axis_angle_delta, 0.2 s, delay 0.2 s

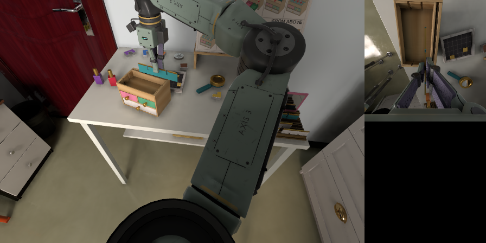R 789 -9 178, -1 -1 -100, 84 -55 0, 2. Base. Camera 232 -12 542, 63 -10 -77, -16 -99 0

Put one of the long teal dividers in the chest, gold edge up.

position: 2.2 5.0 -1.4; rotation: -0.02 -0.24 -0.97 2.0; gripper: 0.0
base: 0.0 0.0 0.0
